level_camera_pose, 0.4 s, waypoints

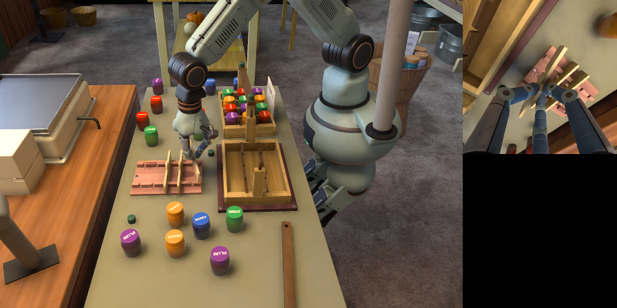R -101 626 778, -1 100 -1, -97 -1 -23, 0, tips 0 -11 146, 5 4 146, -5 5 145. Base. Camera 715, 1 63 78, 100 -1 0
R475656445499600499403499477000t500500500i500500500m500500500 B500500500

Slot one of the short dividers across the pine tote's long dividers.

R484651442500600500414500449022t500523486i477482479m525485479
